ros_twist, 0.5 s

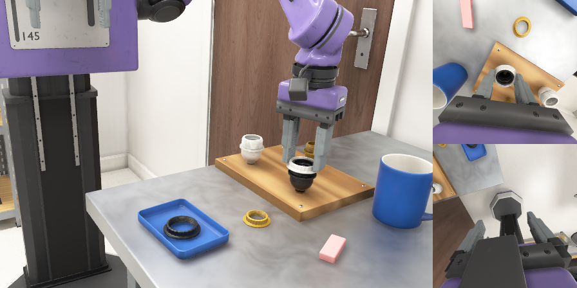R 358 -23 277, 0 0 -100, 0 -100 0, 94. L 589 285 80, 0 0 -100, -91 -41 0, 44. Camera 1071 -159 338, -81 47 -35, 48 87 4

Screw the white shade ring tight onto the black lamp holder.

right_twist: {linear: {x: 0.000, y: 0.000, z: 0.000}, angular: {x: 0.00, y: 0.00, z: 0.00}}
right_gripper: {position: 0.094}
left_twist: {linear: {x: 0.000, y: 0.001, z: -0.002}, angular: {x: 0.01, y: 0.02, z: -1.98}}
left_gripper: {position: 0.030}
